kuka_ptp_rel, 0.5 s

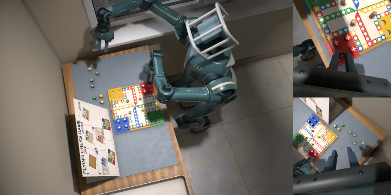R joints 121 40 -100 66 -62 84 -21, 587 -231 302, 29 34 -89, 76 -65 -1, 30. L joints 102 -10 -103 97 -94 99 153, 362 -56 57, 33 34 -88, 74 -67 1, 18. Torso joints 248. Base. Camera 589 673 1576, -11 -38 -92, -95 31 -2

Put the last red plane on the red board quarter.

L: PTP_REL {A1 -1.46, A2 -0.68, A3 -1.81, A4 -0.79, A5 -1.08, A6 -0.77, A7 -0.42}
L: GRIP(0.0)
